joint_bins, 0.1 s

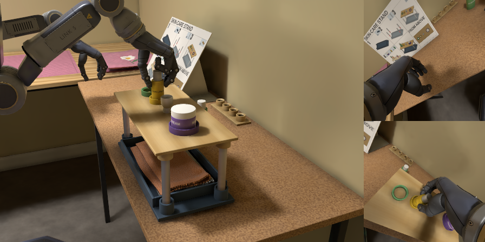R joints 5 8 -2 115 2 -86 -3, 457 -214 224, 0 -1 -100, 100 0 0, 25, tips 15 26 124, 24 66 125, 7 67 125, -10 43 56, -22 41 51. L joints 10 -19 9 114 16 -60 -22, 362 261 111, 0 0 -100, -100 1 0, 34, tips 15 -22 125, 21 -71 125, 4 -72 125, -13 -72 122, -28 -74 109. Torso joints 711. Base. Camera 182 -1071 521, 34 85 -41, 93 -37 -1

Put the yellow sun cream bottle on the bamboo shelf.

128 128 128 128 128 127 128 69 128 125 128 128 130 128 128 130 128 128 128 128 128 128 128 128 128 128 128 128 128 128 91 128 128 128 128 128 128 128 128 128 128 128 128 128 128 128 128 128 128 128
